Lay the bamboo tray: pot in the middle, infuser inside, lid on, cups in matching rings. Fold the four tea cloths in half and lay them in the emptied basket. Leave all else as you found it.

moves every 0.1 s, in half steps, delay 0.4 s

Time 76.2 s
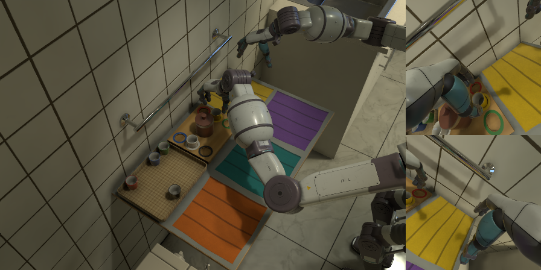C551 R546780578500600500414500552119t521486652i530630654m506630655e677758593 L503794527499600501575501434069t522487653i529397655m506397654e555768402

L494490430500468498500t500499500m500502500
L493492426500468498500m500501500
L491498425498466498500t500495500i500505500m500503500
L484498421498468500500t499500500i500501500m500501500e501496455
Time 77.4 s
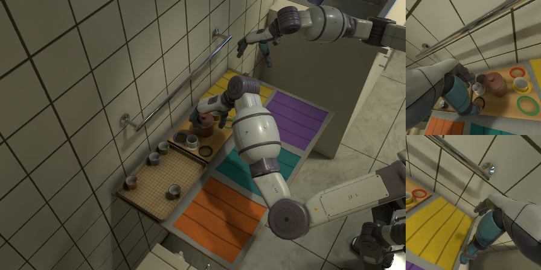C551 R547780578500600500414500552119t521486652i530630654m506630655e677758593 L497783488500600501599500488059t521482653i530402655m506402654e556765379

L457518432498470500500e505498479
L457516432498470500500
L457516432498470500500
L455516432498470500500
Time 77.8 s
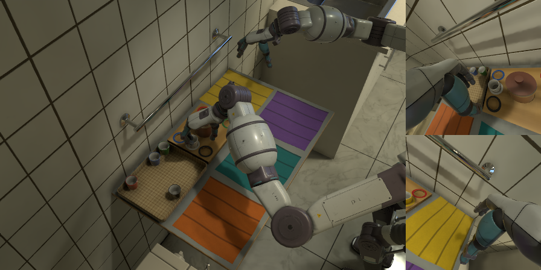C551 R546780578500600500414500552119t521486652i530630654m506630655e677758593 L488786473500600501599500512059t521482653i530402655m506402654e557765374

L455514432498470502500
L457516432498470502500e500494486
L460516437498470500500e499494490
L465514444500470500500e498498500
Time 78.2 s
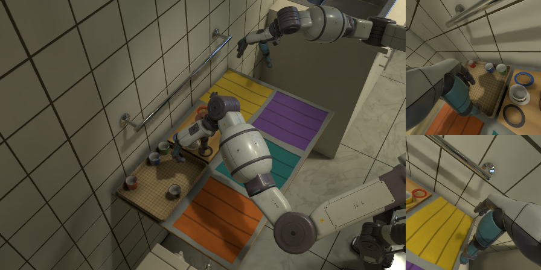C551 R547781578500600500414500552119t521486652i530630654m506630655e677758593 L479789458501600500594499534059t521482653i530402655m506402654e558765369

L471520454500474500500e500502502
L474528461498482502500
L481538470
L489540481498498500500
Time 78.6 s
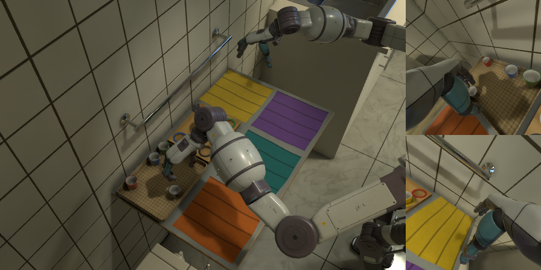C551 R547781578500600500414500552119t521486652i530630654m506630655e677758593 L470793443501600500584500554059t521482653i530402655m506402654e559764367

L495536491
L498524498
L500514500500500502500
hold
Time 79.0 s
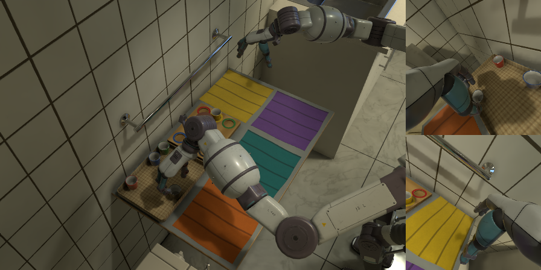C551 R546781578500600500414500552119t521486652i530630654m506630655e677758593 L464799435500600500576500565059t521482653i530402655m506402654e559765366

hold
hold
L500504500
L502510500
